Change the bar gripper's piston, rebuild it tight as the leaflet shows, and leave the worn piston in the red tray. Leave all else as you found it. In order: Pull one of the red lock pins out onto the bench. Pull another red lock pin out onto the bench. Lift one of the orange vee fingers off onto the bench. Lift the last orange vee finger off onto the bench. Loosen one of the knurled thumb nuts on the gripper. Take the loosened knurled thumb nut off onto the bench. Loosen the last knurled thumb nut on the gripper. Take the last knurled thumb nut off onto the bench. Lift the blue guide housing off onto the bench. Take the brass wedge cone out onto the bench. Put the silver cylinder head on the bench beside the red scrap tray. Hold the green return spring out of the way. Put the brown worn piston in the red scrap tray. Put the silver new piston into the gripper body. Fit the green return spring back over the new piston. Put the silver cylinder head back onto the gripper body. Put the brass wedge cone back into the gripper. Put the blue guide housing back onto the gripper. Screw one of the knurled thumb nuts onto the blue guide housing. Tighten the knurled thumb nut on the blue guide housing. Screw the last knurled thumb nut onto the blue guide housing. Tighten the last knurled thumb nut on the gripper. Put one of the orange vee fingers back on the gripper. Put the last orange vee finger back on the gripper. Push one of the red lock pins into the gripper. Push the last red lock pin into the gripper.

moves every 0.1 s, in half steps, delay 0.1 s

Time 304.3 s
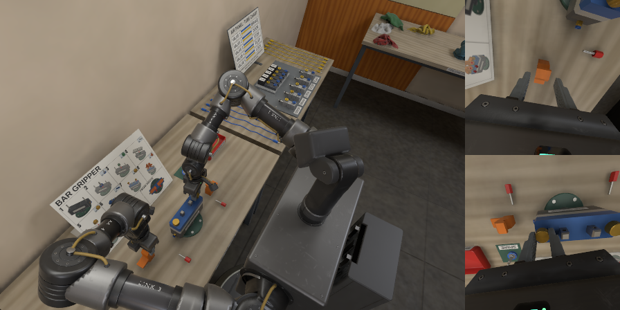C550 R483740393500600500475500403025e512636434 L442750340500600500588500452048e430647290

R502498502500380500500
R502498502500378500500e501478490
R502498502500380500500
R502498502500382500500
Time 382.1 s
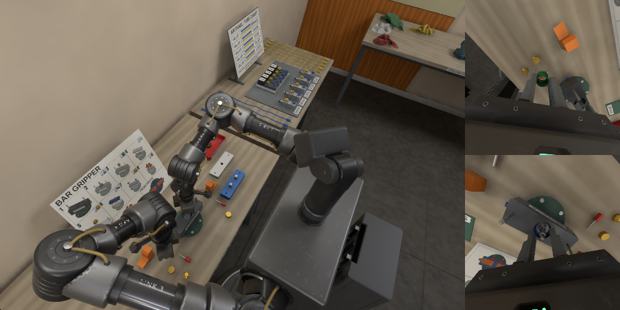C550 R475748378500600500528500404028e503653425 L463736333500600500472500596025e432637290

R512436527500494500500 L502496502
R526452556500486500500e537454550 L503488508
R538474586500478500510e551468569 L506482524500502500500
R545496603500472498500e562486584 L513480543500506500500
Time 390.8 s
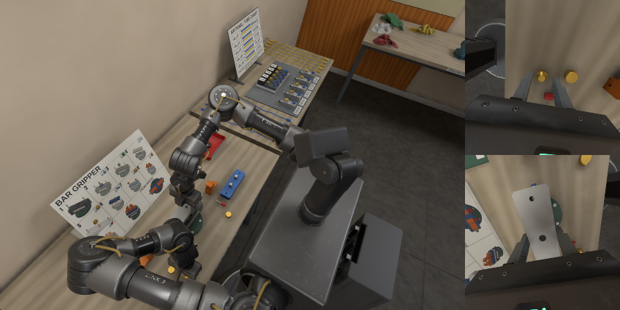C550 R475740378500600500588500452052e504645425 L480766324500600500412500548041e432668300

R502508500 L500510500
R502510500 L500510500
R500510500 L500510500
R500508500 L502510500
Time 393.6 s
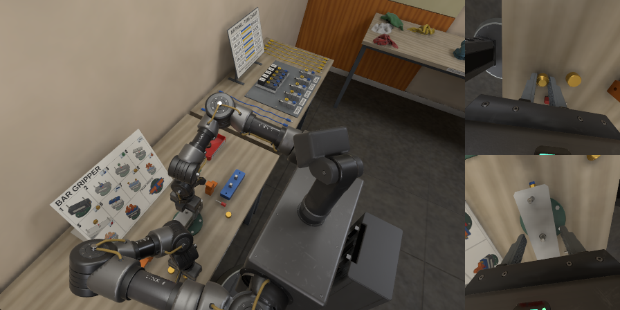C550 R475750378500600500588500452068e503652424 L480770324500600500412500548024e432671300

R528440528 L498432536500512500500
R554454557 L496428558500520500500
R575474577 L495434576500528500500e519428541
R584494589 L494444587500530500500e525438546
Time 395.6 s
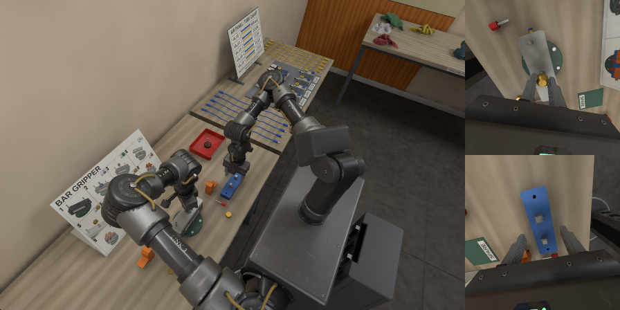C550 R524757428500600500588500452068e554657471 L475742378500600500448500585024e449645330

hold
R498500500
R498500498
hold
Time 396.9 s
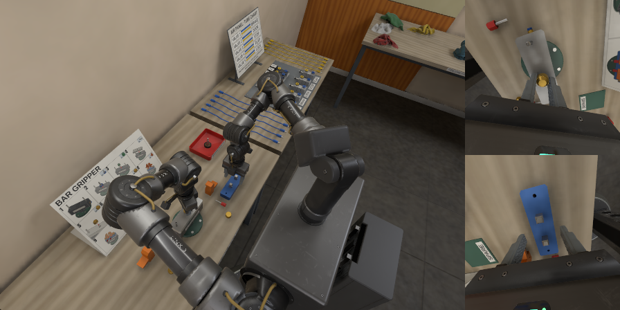C550 R523759428500600500588500452068e553659471 L475745378500600500448500585024e449647330

R500510500 L500510500
R500510500 L500508500
R500510500
R500510498
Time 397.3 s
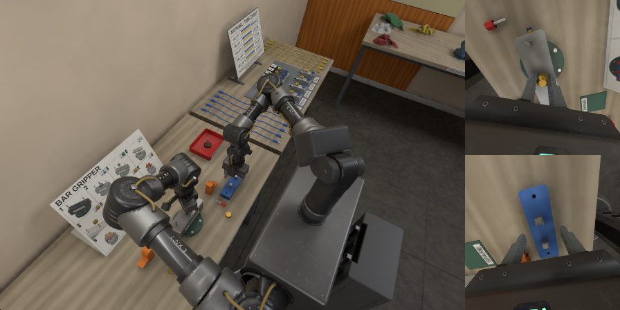C550 R524761428500600500588500452068e553660471 L475747378500600500448500585024e449649330

R500510498
R500510500
R500510500
R500510500
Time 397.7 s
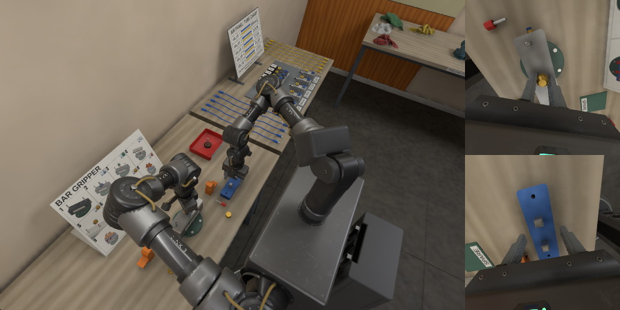C550 R524763428500600500588500452068e552662471 L475747378500600500448500585024e449649330

R500510500
R500510500
R500510500
R500512500
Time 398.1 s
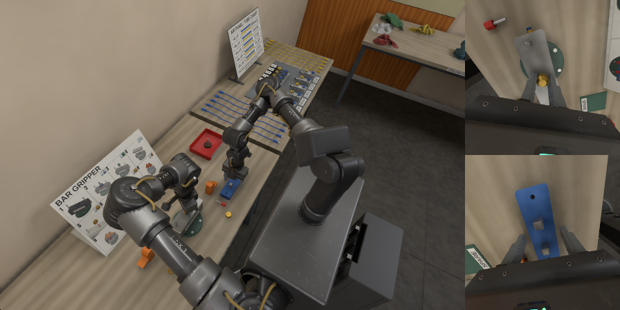C550 R524766428500600500588500452068e552664471 L475747378500600500448500585024e449649330

R500512498
R500510498
R500508500
R500510500
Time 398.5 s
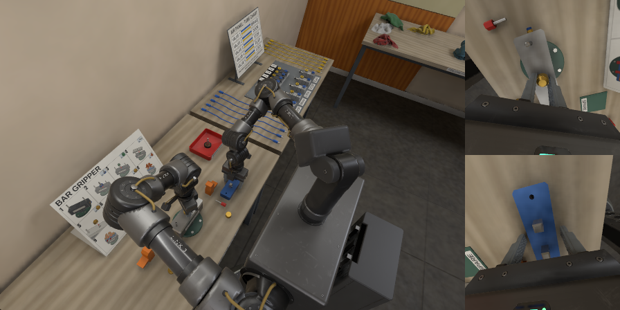C550 R524768428500600500588500452068e552666471 L475747378500600500448500585024e449649330

R500510500
hold
R500502500
R500500500500500500475
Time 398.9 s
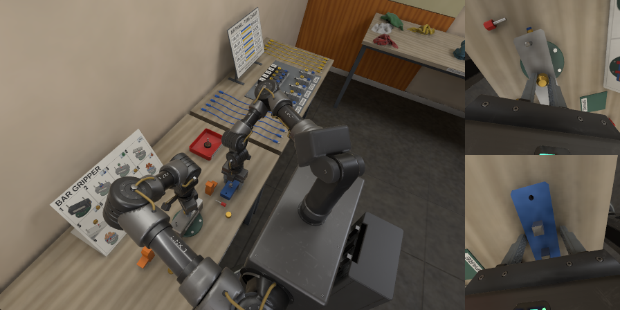C550 R524770428500600500588500452068e552667471 L475747378500600500448500585024e449649330

hold
R500500500
hold
hold
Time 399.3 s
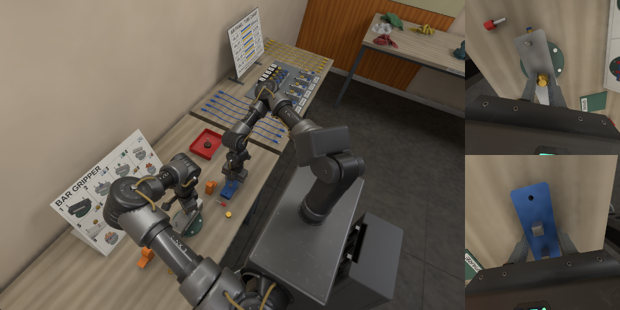C550 R524770428500600500588500452052e552668471 L475747378500600500448500585024e449649330

hold
hold
hold
L500500500500500500517
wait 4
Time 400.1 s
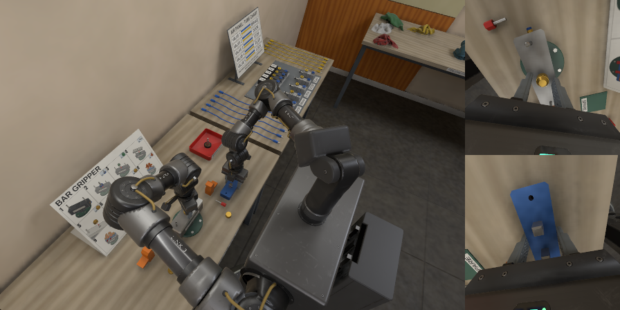C550 R524770428500600500588500452052e552668471 L475747378500600500448500585041e449649330

hold
R500490498 L500490498
R500468498 L500474498
R491438491 L497456490500498500500
R480406477 L494444472500494500500
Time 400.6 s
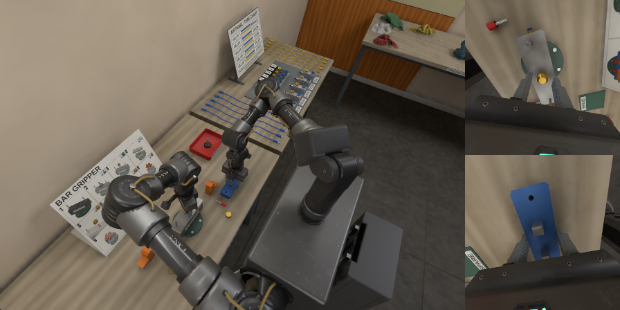C550 R523766428500600500588500452052e552666471 L475744377500600500448500585041e449647330

R463396460e456418479 L490452445500486500500
R446402443e433418460 L484472415500478500500
R431416428e418430445 L479496397500472500497
R422432419e411442434 L477514393500470498500
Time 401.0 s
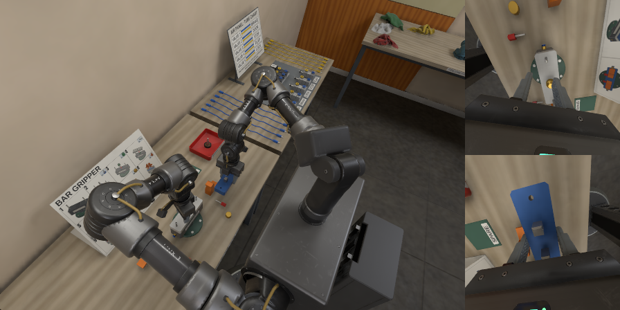C550 R515746419500600500588500452052e544651466 L473735364500600501437499578041e443640320

R418446415e411454426 L479530395498470498500
R418458413e415466422 L481544399498470500500e465530428
R416466409e418476415 L484560405498470500500e467544432
R414474408e422484411 L484572413500470500500e474558434
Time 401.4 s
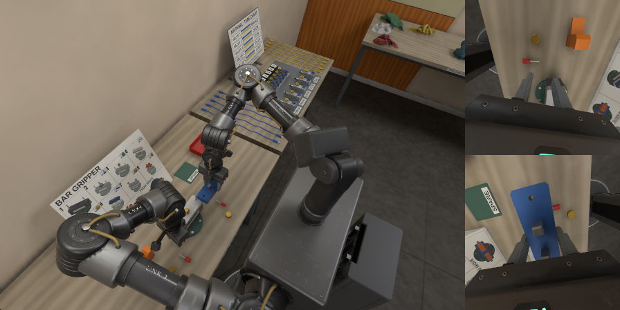C550 R499737403501600500588500452052e525641451 L468741345500600500423500564038e434644303

R414486412e430494410 L487576431500474500500
R418496415e438502412 L491576451500482500500
R435504432e453508429 L494564470498490500500
R457510455e469514452 L499546486
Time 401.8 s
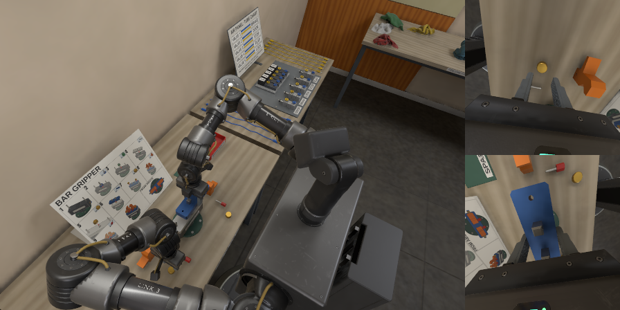C550 R479734382501600500588499452052e509639432 L465759328500600500412500548038e429657291

R478512477e482514473 L502526498
R494512494e493508490 L502514500
R500506500 L500506500
L500502500
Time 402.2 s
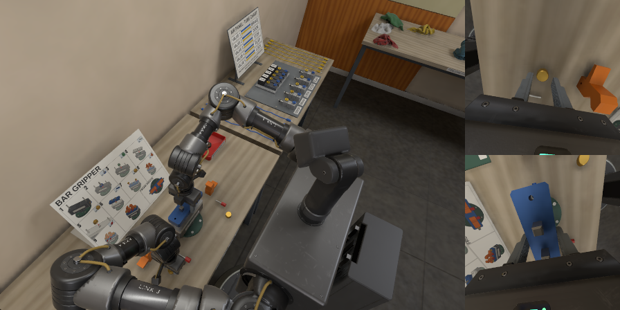C550 R475737377500600500588500452052e504642424 L465765328500600500412500547038e429664290

hold
hold
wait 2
R502498502
hold
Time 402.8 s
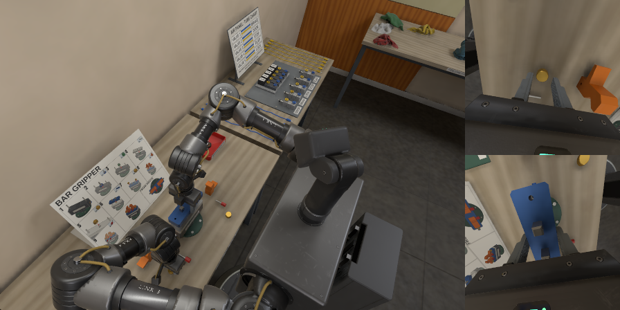C550 R475737377500600500588500452052e504642424 L465765328500600500412500547038e429664290

R502496502
hold
R502496500
hold
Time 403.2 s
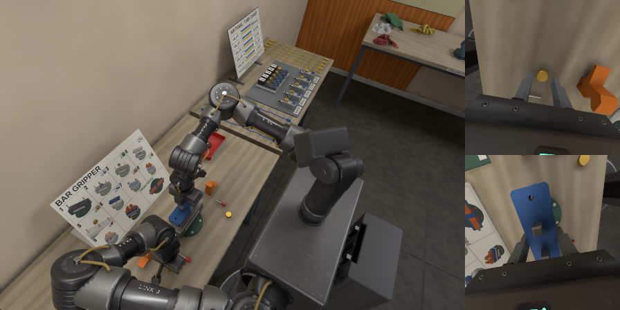C550 R475737378500600500588500452052e505642425 L465765328500600500412500547038e429664290

R502500500 L502502500
R500504500 L502506500
R500506498 L500510500
R500508498 L500512498
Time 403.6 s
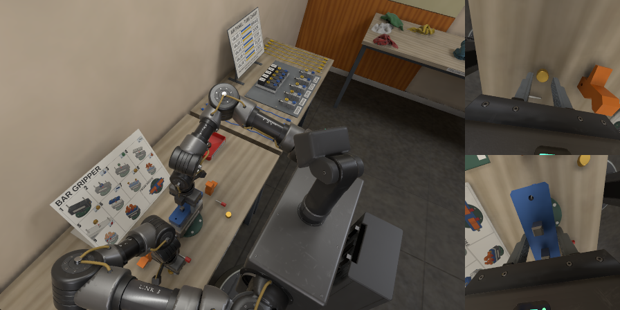C550 R475738378500600500588500452052e504643425 L465765328500600500412500547038e429664291

R500508500 L502512498
R500506500 L502510500
R502506500 L500510502
R502508500 L500510502
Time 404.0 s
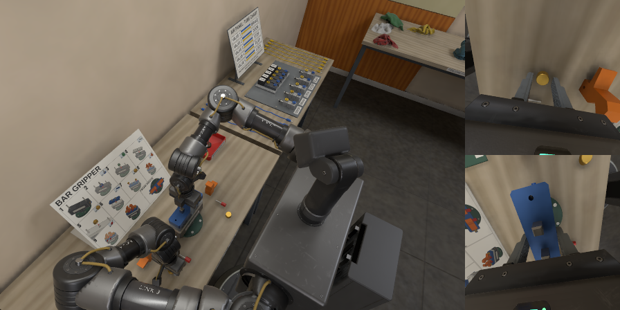C550 R475741378500600500588500452052e504645424 L465768328500600500412500547038e429667291

R502508500 L502510500
R502508502 L502510500
R502508502 L500508500502500500484
R502508502
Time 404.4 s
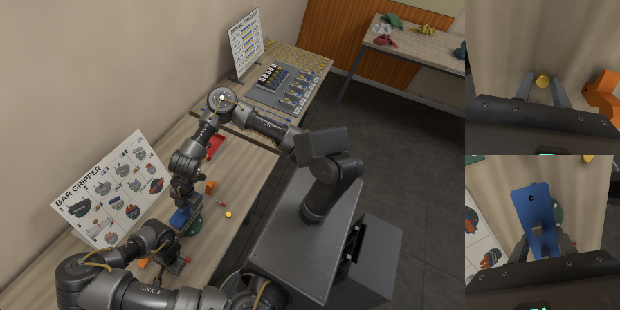C550 R475743378500600500588500452052e504647424 L465770328500600500412500547038e429669291

R502508502
R502508502
R502508502
R502506502
